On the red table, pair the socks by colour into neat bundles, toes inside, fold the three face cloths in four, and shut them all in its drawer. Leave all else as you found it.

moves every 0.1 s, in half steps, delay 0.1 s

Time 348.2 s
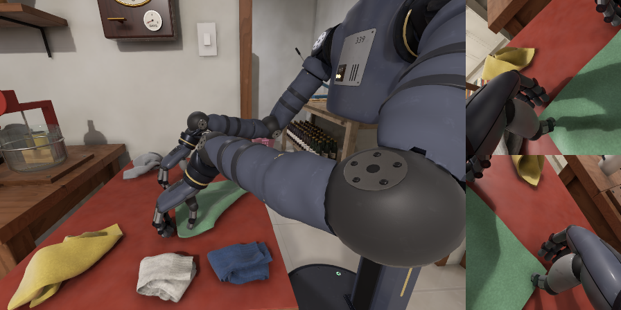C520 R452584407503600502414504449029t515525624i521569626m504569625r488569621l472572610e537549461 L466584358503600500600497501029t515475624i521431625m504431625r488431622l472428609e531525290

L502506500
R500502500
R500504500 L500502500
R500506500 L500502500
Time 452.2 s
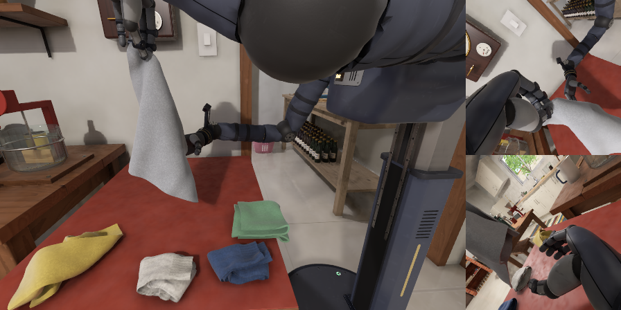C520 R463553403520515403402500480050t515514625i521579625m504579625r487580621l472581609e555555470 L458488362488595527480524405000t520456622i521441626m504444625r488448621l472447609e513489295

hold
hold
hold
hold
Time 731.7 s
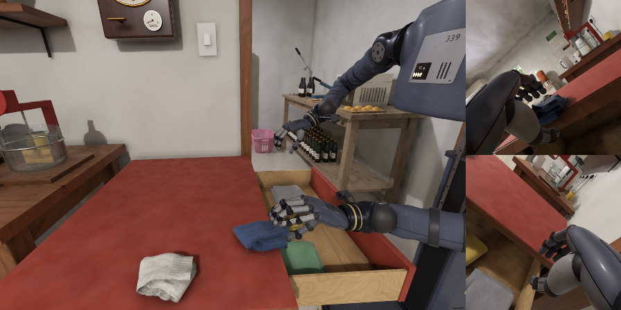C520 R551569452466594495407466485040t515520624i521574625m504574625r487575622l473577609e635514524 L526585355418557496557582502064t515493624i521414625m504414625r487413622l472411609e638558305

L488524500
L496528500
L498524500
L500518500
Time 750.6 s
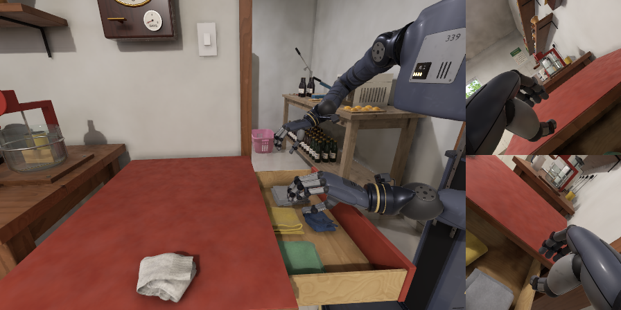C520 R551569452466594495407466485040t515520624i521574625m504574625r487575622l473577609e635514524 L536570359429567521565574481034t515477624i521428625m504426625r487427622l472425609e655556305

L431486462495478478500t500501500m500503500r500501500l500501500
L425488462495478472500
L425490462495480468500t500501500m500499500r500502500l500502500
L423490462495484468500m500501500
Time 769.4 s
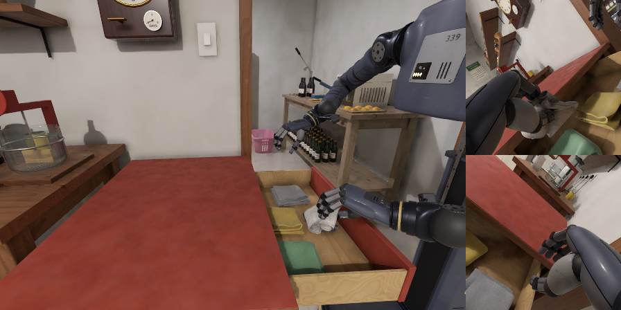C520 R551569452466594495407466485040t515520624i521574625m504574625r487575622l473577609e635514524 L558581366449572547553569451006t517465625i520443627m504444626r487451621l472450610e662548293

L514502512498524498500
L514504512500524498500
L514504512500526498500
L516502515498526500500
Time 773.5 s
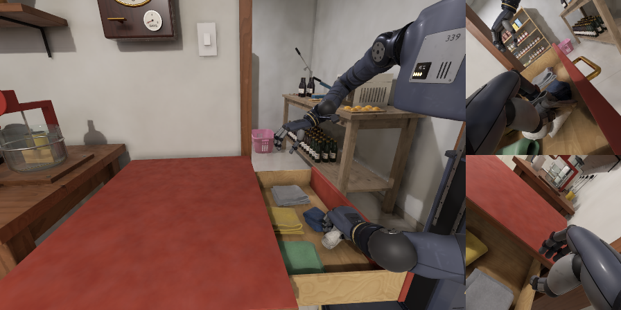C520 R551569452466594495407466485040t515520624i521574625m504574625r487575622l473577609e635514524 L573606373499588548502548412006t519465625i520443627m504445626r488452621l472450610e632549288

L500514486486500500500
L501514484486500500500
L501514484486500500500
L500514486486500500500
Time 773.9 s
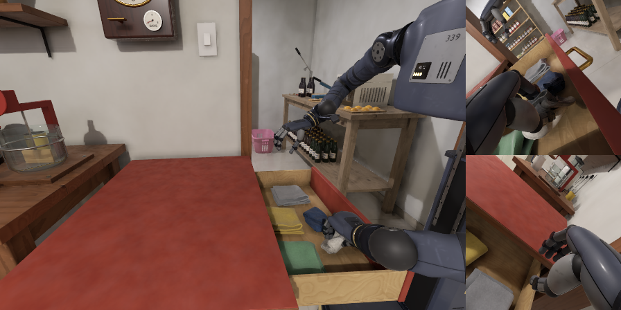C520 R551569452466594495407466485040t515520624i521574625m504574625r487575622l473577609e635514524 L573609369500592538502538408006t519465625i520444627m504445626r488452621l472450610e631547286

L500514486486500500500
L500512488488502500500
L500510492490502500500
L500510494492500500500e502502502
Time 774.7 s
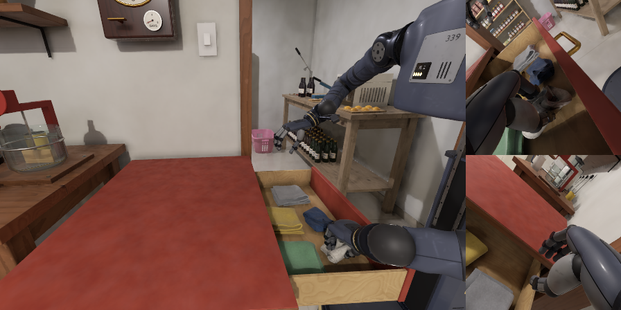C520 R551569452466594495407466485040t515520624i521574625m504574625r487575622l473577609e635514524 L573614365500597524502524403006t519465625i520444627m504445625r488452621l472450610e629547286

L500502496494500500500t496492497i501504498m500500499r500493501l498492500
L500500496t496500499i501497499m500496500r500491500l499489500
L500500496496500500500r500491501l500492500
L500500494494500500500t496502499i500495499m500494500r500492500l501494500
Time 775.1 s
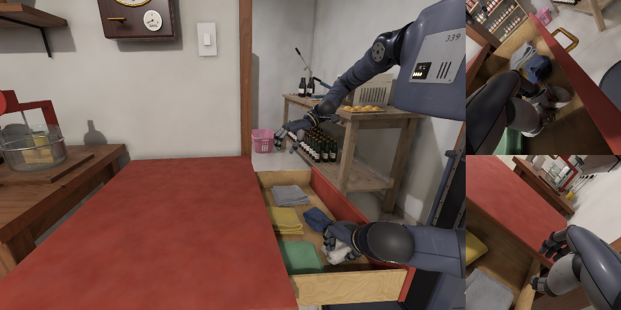C520 R551569452466594495407466485040t515520624i521574625m504574625r487575622l473577609e635514524 L574615364500598521502521402010t518467625i521442626m504442626r488445621l471442610e629546285

L500498496t496502500i500496499l501495500
L500498496496500500500t497505499i500493498m500493499r500494500l501494500
L500498496496500500500t498505499i500495499m500494499l501495500
L500498496496500500500t500505500i500496501m500494500r500495500l500495500
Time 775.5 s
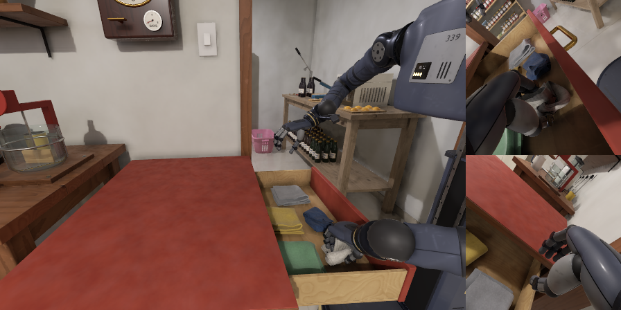C520 R551569452466594495407466485040t515520624i521574625m504574625r487575622l473577609e635514524 L574614363500599517502517401020t514470624i521435624m504435625r488437621l472435610e629546284

L500500494496500500500t501505500i500496501m500496500r500494500l500494500
L500500494496500500500m500498501
L500498496496500500500t501504500i500496500m500497500r500495500l500495500
L500498496496500500500
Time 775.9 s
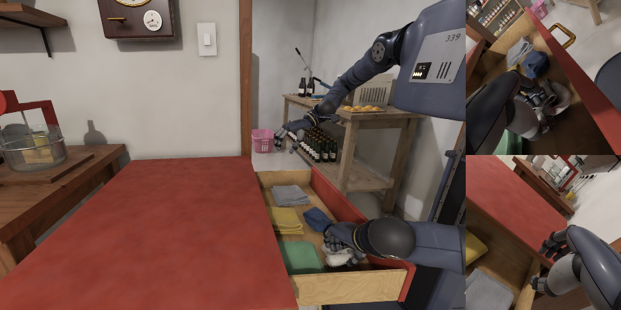C520 R551569452466594495407466485040t515520624i521574625m504574625r487575622l473577609e635514524 L574614362500599514502514401030t514476624i521431625m504430625r488430621l472429610e628545284

L500498496496500500500t501504500i500496500m500496500r500496500l500495500
L500498496496500500500t500504500i500496500m500496500r500496500
L500498496496500500500t500504500i500496500m500496500r500496500l500496500
L500498496t500504500i500496500m500496500r500496500l500496499
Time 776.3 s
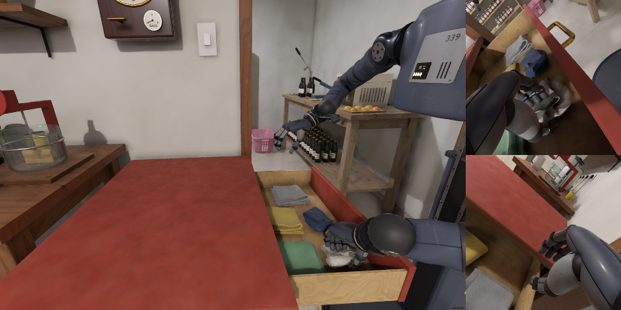C520 R551569452466594495407466485040t515520624i521574625m504574625r487575622l473577609e635514524 L573614361500599511502511401039t515480624i521426625m504426625r488426621l472423610e628545283

L500498496496500500500t500504500i500496500m500496500r500496500l500496499
L500498496t500505500i500496500m500496500r500496500l500496500
L502498496496500500500i500497500m500497500r500496500l500497500
L500498494t500505500i500496500m500496500r500496500l500497500
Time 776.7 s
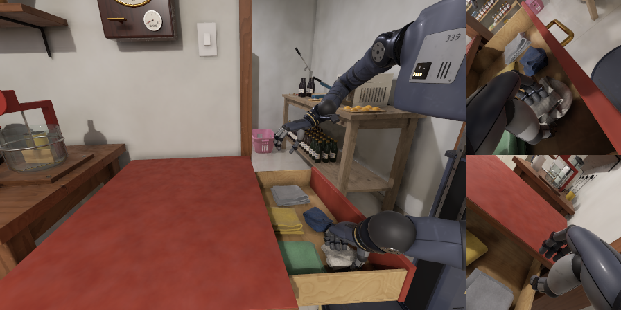C520 R551569452466594495407466485040t515520624i521574625m504574625r487575622l473577609e635514524 L573613360500600509502509400049t515485624i521421625m504421625r487421621l472418609e628544283

L500498496498500500500l500497500
L500500496498500500500
hold
hold
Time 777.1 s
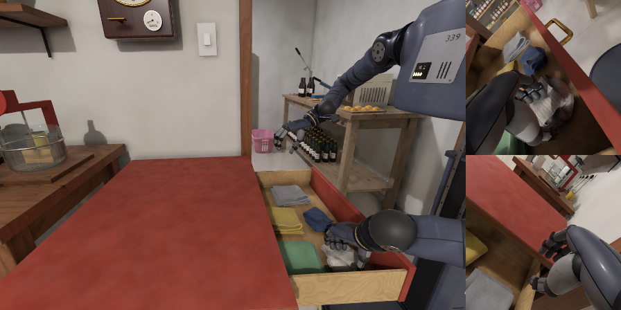C520 R551569452466594495407466485040t515520624i521574625m504574625r487575622l473577609e635514524 L574613359500600507502507400056t515489624i521418625m504418625r487418621l472415609e628544282

hold
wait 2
L500490498
L500480496
L502462492
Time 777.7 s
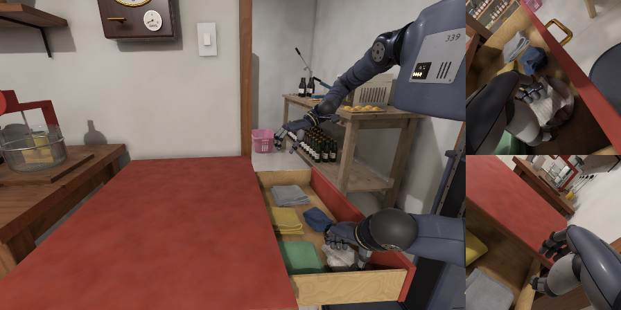C520 R551569452466594495407466485040t515520624i521574625m504574625r487575622l473577609e635514524 L574611358500600507502507400056t515489624i521418625m504418625r487418621l472415609e628543281

L502444492
L502428490502500500500
L500418490504500500500
L502418486506500500500
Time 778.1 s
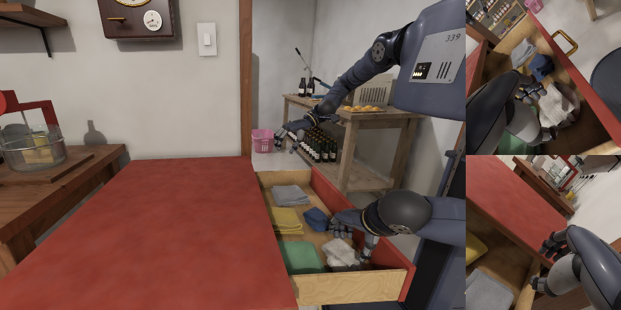C520 R551569452466594495407466485040t515520624i521574625m504574625r487575622l473577609e635514524 L574597356500600508502508400056t515489624i521418625m504418625r487418621l472415609e628538275

L503422480508498500500
L503428468510498500500
L503430460510496500500
L506434448512494500500
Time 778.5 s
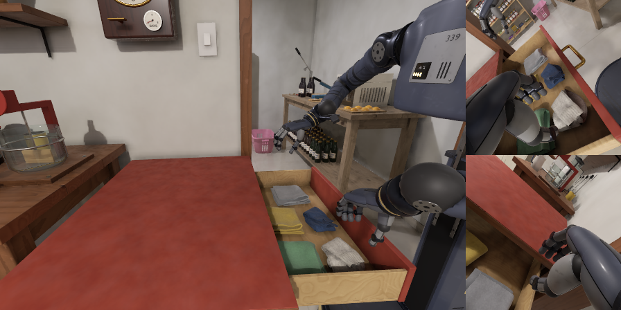C520 R551569452466594495407466485040t515520624i521574625m504574625r487575622l473577609e635514524 L575581350499599515504515401056t515489624i521418625m504418625r487418621l472415609e631527267

L506438440512492500500
L506446440512492500500
L506454444512494500500
L503470456508496500500
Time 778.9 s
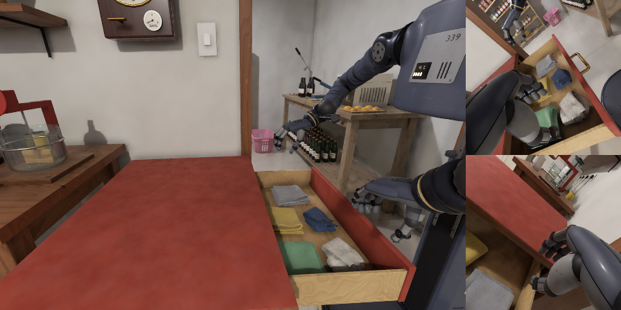C520 R551569452466594495407466485040t515520624i521574625m504574625r487575622l473577609e635514524 L576570340497597522508522403056t515489624i521418625m504418625r487418621l472415609e636514259

L501484472504496500500
L498494486
hold
hold
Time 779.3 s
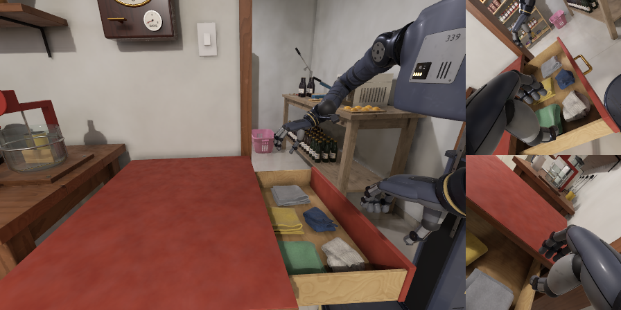C520 R551569452466594495407466485040t515520624i521574625m504574625r487575622l473577609e635514524 L576566335497597525510525404056t515489624i521418625m504418625r487418621l472415609e638503256

hold
R508500498498500502500l500499500
R520500497498498504500t500502500i500498500m500498500r500498500l500498500
R538502495498498506500t500505499m500499500
R554504492498498510500t500503500i500498500m500497500r500497500l500497500
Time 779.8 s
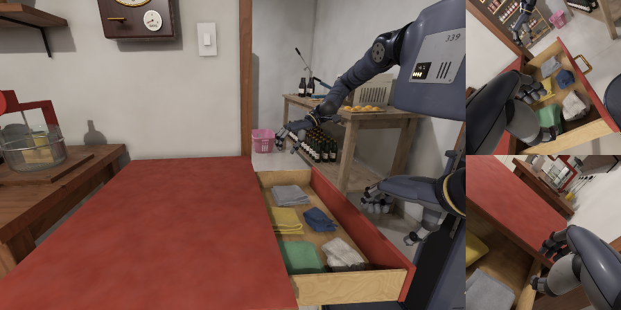C520 R554569452464593494408464484038t515520624i521573625m504573625r487574622l473576609e638512524 L576566335497597525510525404056t515489624i521418625m504418625r487418621l472415609e638503256

R566506490498498514500t500503500m500499500r500497500l500497500
R574508486497496516500t501508499i500496500m500498500r500496500l500496500e550488500
R577510484497496518500t500503500m500496500l500497500e554494496
R577512482495496518500t500503500i500496500r500496500l500496500e560500488
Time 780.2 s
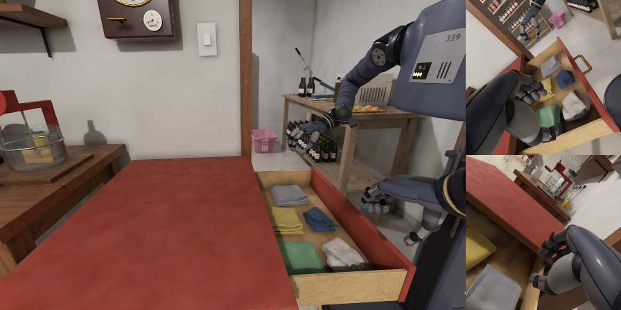C520 R568570449455589491413454483029t516527624i521570625m504571625r487570622l473572609e649510524 L576566335497597525510525404056t515489624i521418625m504418625r487418621l472415609e638504256

R577516480495498520500i500496500m500496500e567508482
R579522481495496524500t500502500i500499500m499500500r500496500l500496500
R579528479495496526500t499501500i500498500m500498500
R577532474495496526500t500502500m500499500r500496500l500496500
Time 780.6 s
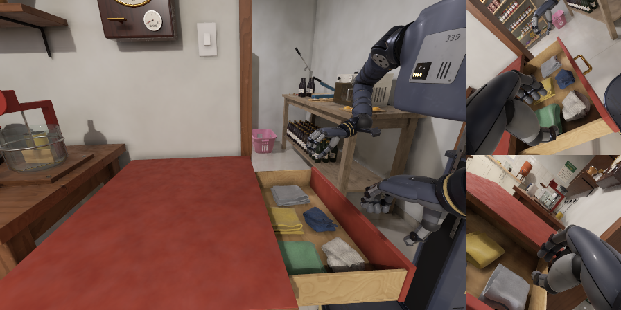C520 R584574445442580487421440483024t516528624i521567625m504568625r487566622l473568609e663512519 L576566335497597525510525404056t515489624i521418625m504418625r487418621l472415609e638503256

R569536472493496526500t500509498i500495499m500497499
R561540472493496524500t500503500i500496500m500496500r500496500l500496500
R551546472495498522500t500502501
R543552469495500520500t500500501i500498501m500497501r500496500l500496500
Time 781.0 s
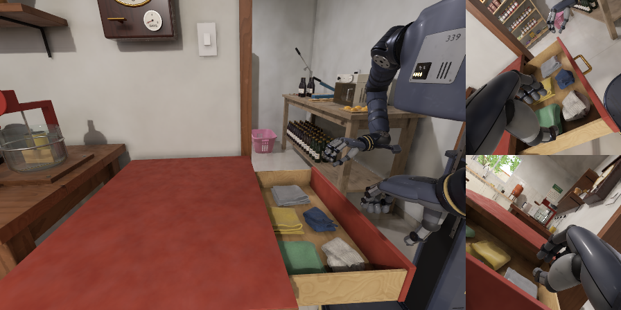C520 R598581439429568483434427484015t515533623i521562625m504564625r487561622l473564609e671520510 L576566335497597525510525404056t515489624i521418625m504418625r487418621l472415609e638503256

R535562467495502520500t500502500i500496500m500496500
R527570467495502518500t500504500i500495500m500495500r500497500l500497500
R513572470496502512500t500501500i500499500m500499500
R501570474498502508500t500506498i500497499m500499499
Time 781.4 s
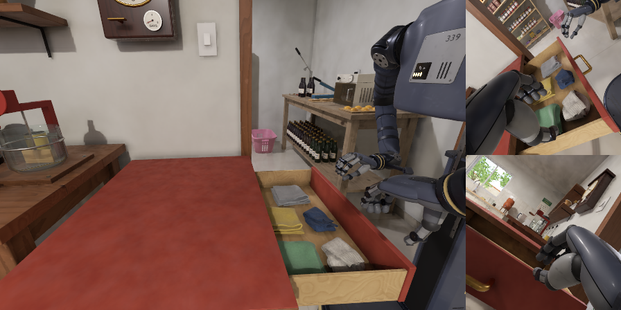C520 R604592433420557482444418487010t515534624i521559625m504560625r487558622l473560609e674531501 L576566335497597525510525404056t515489624i521418625m504418625r487418621l472415609e638503256

R489564482500502506500t500502500i500498500m500498500
R480556485500502504500t500505498i500497499
R480540491t501511496i500494498m500497499
R486524496t500499501i500500501m500499500
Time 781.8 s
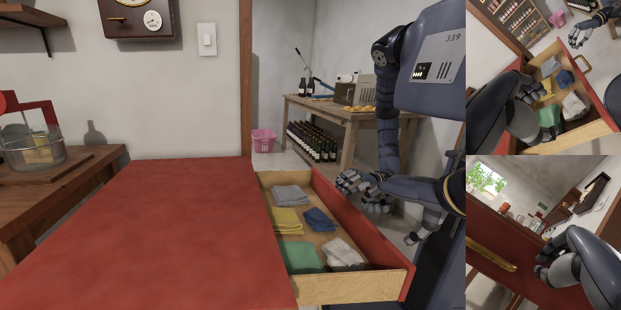C520 R601607428417552483449415490002t515539623i521556625m504557625r487557622l473559609e670544488 L576566335497597525510525404056t515489624i521418625m504418625r487418621l472415609e638503256

R494512500t500501500i500499500m500499500
Rt500501500
Rt500497501i500501500
hold
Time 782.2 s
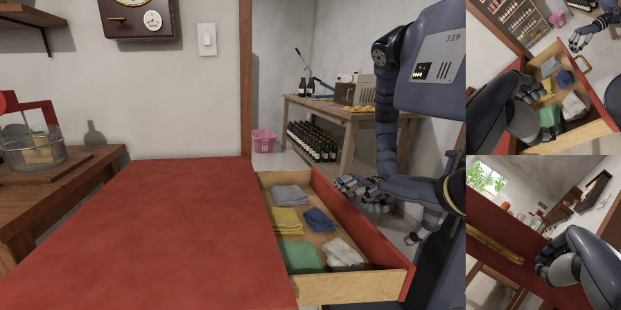C520 R600609428417553483448415489000t515541623i521555625m504556625r487557622l473559609e669545488 L576566335497597525510525404056t515489624i521418625m504418625r487418621l472415609e638503256

R500500500
R496500500
R492500500
R484500499
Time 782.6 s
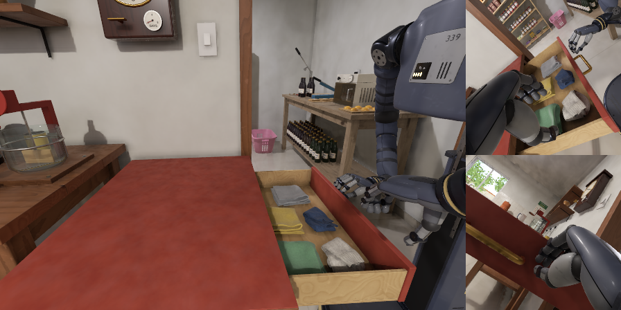C520 R599609428417553483448415489004t515538624i521556625m504556625r487557622l473559609e669545488 L576566335497597525510525404056t515489624i521418625m504418625r487418621l472415609e638503256

R478500499
R472500499
R468500499
R462500499m500502501
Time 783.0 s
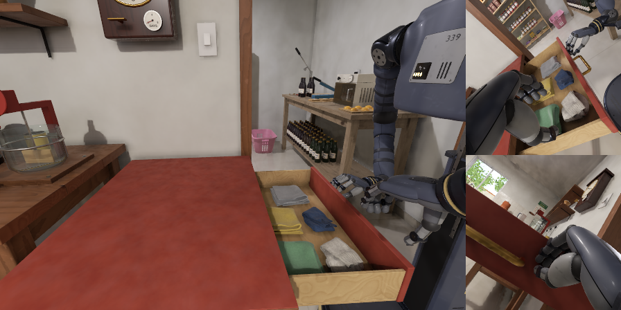C520 R594609427417553483448415489003t515538624i521556625m504555624r488557621l473559609e667546488 L576566335497597525510525404056t515489624i521418625m504418625r487418621l472415609e638503256

R462500499e490508496
R462500501e490508496
R462500499e488508496
R462500499
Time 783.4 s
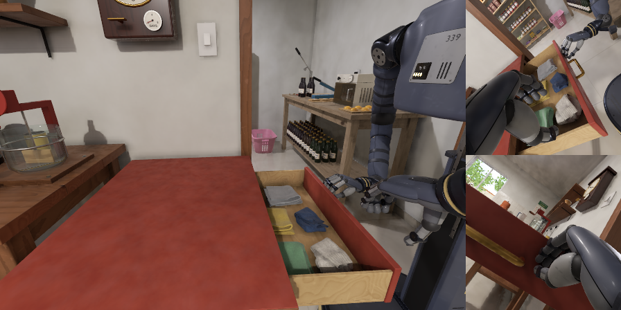C520 R587609427417553483448415489003t515538624i521556625m504555625r488557622l473559609e665547487 L576566335497597525510525404056t515489624i521418625m504418625r487418621l472415609e638503256

R462500499m499503501
R462500499
R462500499m499503501
R462498499m500503502
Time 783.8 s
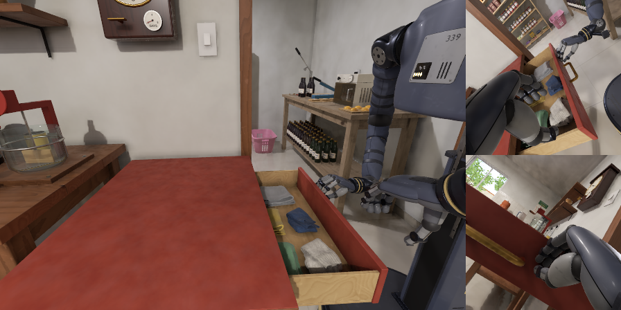C520 R580609427417553483448415489003t515538624i521556625m504555625r487557622l473559609e661549487 L576566335497597525510525404056t515489624i521418625m504418625r487418621l472415609e638503256

R464500501
R462500501m500504502
R462500499
R462500499
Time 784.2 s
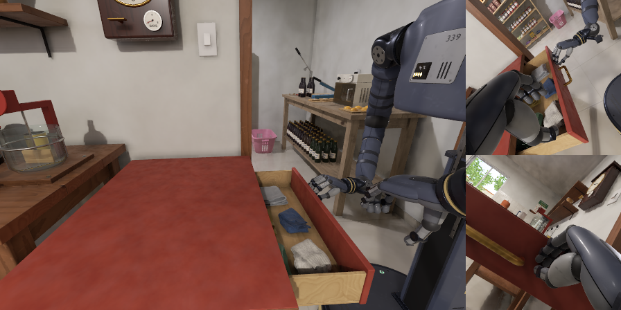C520 R573609427417553483448415489003t515537624i521556625m504556625r487557622l473559609e658551486 L576566335497597525510525404056t515489624i521418625m504418625r487418621l472415609e638503256

R462498499
R464498499
R462500499
R462500499
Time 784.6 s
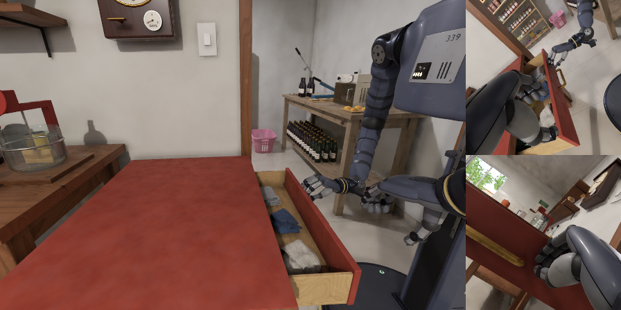C520 R565609426417553483448415490003t515537624i521556625m504556625r487557622l473559609e654552485 L576566335497597525510525404056t515489624i521418625m504418625r487418621l472415609e638503256

R462500499m500505501
R464500499
R462498499e486508490
R462498499m499504502
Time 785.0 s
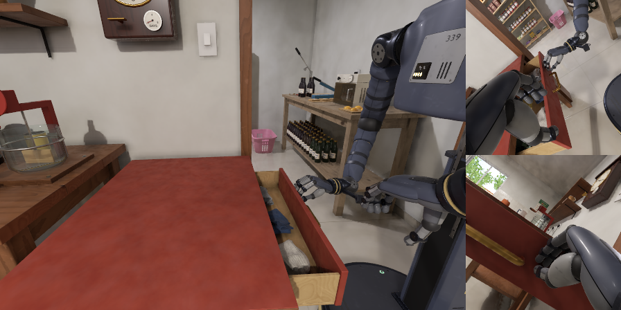C520 R558609426417553483448415489004t515537624i521556625m504556625r487557622l473559609e650554484 L576566335497597525510525404056t515489624i521418625m504418625r487418621l472415609e638503256

R462498497m499505502
R462498499
R464500499
R462498499m500504502
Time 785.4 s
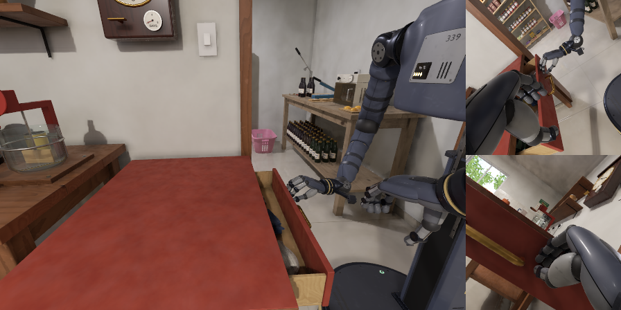C520 R551609426417553483448415489004t515537624i521556625m504557625r487557622l473559609e646555482 L576566335497597525510525404056t515489624i521418625m504418625r487418621l472415609e638503256

R464500499m500504502
R462500499
R464500497
R462498497
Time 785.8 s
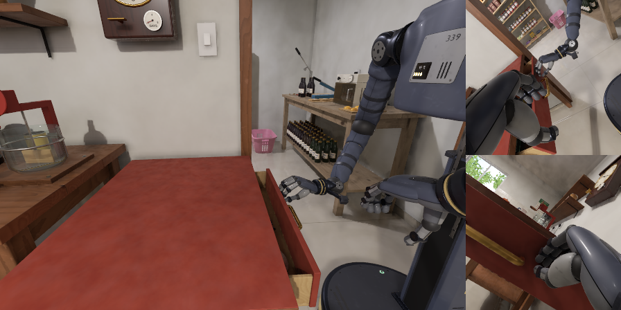C520 R544609425417553483448415490004t515537624i521556625m504557625r487557622l473559609e641557481 L576566335497597525510525404056t515489624i521418625m504418625r487418621l472415609e638503256

R464500497
R464500497
R464500497
R464500497
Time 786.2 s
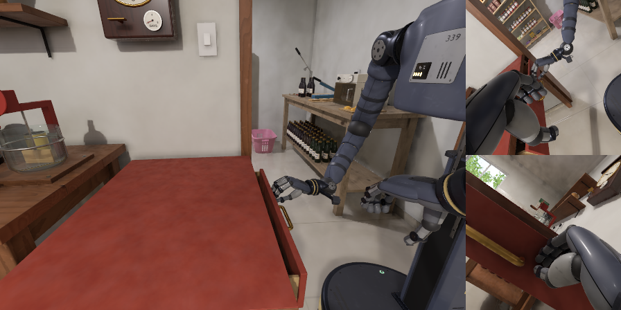C520 R536609425417553483448415490004t515537624i521556625m504556625r487557622l473559609e636558479 L576566335497597525510525404056t515489624i521418625m504418625r487418621l472415609e638503256

R464500497
R468500497
R472498497
R480500497
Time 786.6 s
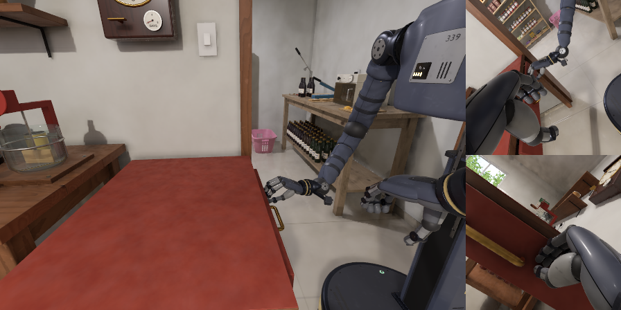C520 R530609425417553483448415490004t515537624i521556625m504556625r487557622l473559609e631558478 L576566335497597525510525404056t515489624i521418625m504418625r487418621l472415609e638503256

R486500498
hold
hold
hold
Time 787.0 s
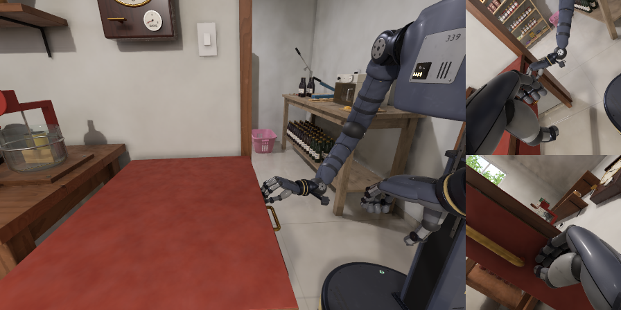C520 R528609425417553483448415490004t515537624i521556625m504557626r487557622l473559609e630558477 L576566335497597525510525404056t515489624i521418625m504418625r487418621l472415609e638503256

R496500498
R492500498m500503501
R490500498
R490500498
R490500498
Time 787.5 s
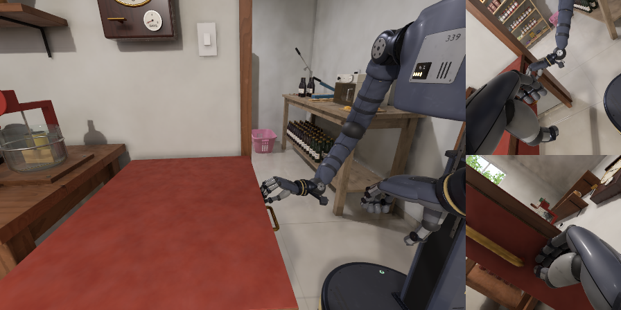C520 R527609425417553483448415490004t515537624i521556625m504556625r487557622l473559609e629558477 L576566335497597525510525404056t515489624i521418625m504418625r487418621l472415609e638503256

R490500498e498504492
R490500498
R490500500
R490500500
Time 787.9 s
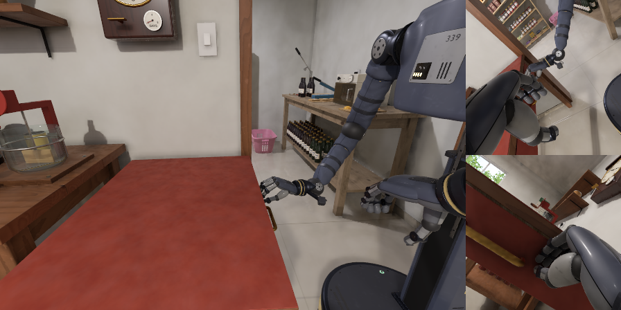C520 R525609424417553483448415490004t515537624i521556625m504556625r487557622l473559609e628559476 L576566335497597525510525404056t515489624i521418625m504418625r487418621l472415609e638503256

R490500500
R490500498
R488500498
R490500498
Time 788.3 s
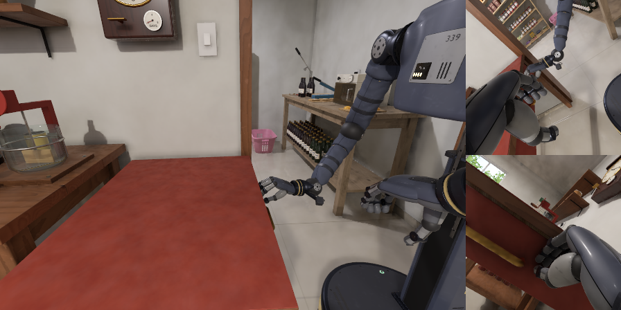C520 R523609424417553483448415490004t515537624i521556625m504556625r487557622l473559609e627559475 L576566335497597525510525404056t515489624i521418625m504418625r487418621l472415609e638503256

R490500500
R490500500
R488500500
R484500497
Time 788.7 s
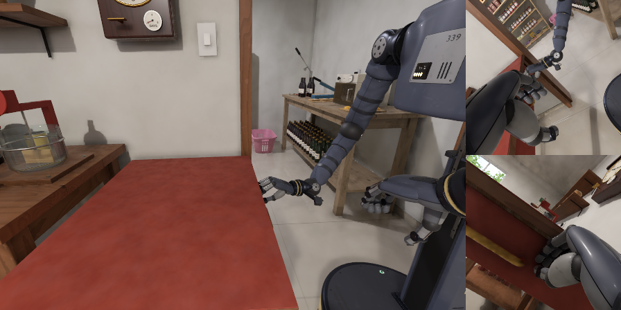C520 R522609424416552483449415490003t515537624i521556625m504556625r487557622l473559609e626559475 L576566335497597525510525404056t515489624i521418625m504418625r487418621l472415609e638503256

R482500497 L498500500
R498502500500500498500m500505502
L496502500
Rm500505502
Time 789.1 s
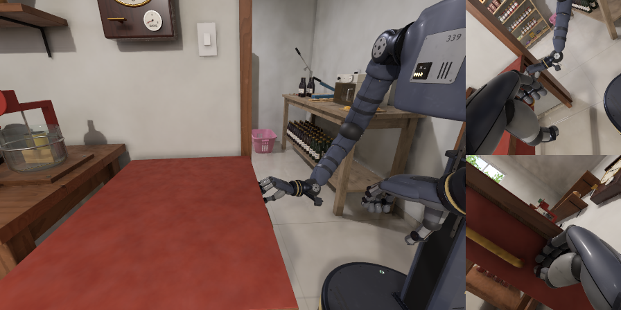C520 R522609424416552483449414490004t515537624i521556625m504556625r487557622l473559609e626559474 L576566335497597525510525404056t515489624i521418625m504418625r487418621l472415609e638503256

hold
hold
Rm500504501
R498500500
R504500500
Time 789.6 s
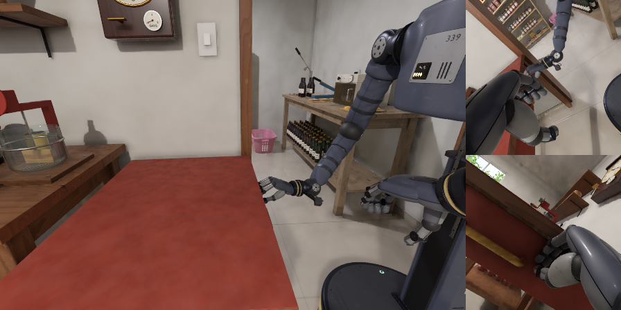C520 R522609424416552483449415490004t515537624i521556625m504557626r487557622l473559609e626559475 L576566335497597525510525404056t515489624i521418625m504418625r487418621l472415609e638504256

R512500500t500499500i500501500m500504501r500501500
R522500501
R532500503500500498500t500498500i500502500m500500499r500502500l500502500
R538500505m500498499
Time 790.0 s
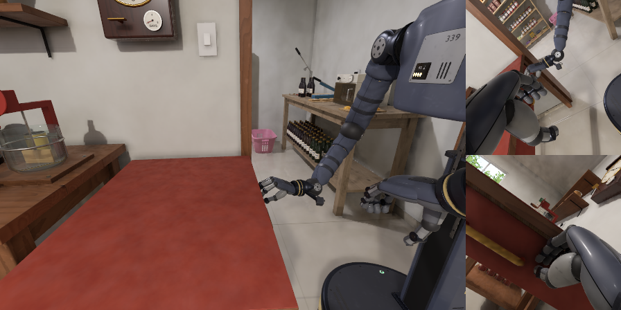C520 R525609424417553483448415490007t515537624i521557625m504561627r487558622l473559609e629559476 L576567335497597525510525404056t515489624i521418625m504418625r487418621l472415609e638504256

R538496507502500496500t500496500i500504500m500500499r500503500l499504500
R538494507502500496500r500503500
R538488509500500494500t500494500i500506500m500504499r500505500l500505500
R536484513500500492500i500504500m500504500r500504500
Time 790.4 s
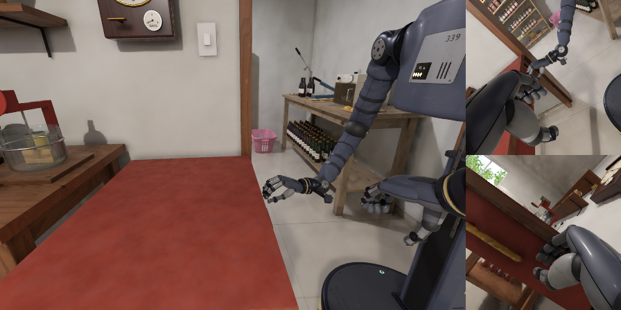C520 R534608426418555484446417489013t515533624i521561625m504561625r487561622l472563609e637557480 L576567335497597525510525404056t515489624i521418625m504418625r487418621l472415609e638504256

R534480515502502490500t500494500i500506500m500507500r500507500l500506500
R534478515502502488500r500505500e553486518
R534476515502502486500t500493500i500507500m500507500r500507500l500507500
R531476517502502486500l500505500
